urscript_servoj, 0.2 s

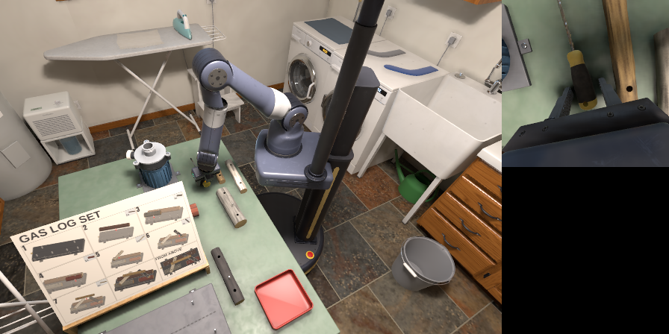R joints -27 58 110 -62 20 -35, 393 94 798, 17 -26 -95, -84 -54 0, 52. Torso joints 572. Base. Camera 197 848 1724, 0 -68 -74, -100 -4 5
servoj([-0.4699, 1.0097, 1.9266, -1.0824, 0.3513, -0.6179])
rq_move(134)
set_torso([0.572])
set_base([0.000, 0.000, 0.0000])

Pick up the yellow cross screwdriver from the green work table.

servoj([-0.4684, 1.0115, 1.9269, -1.0896, 0.3492, -0.6127])
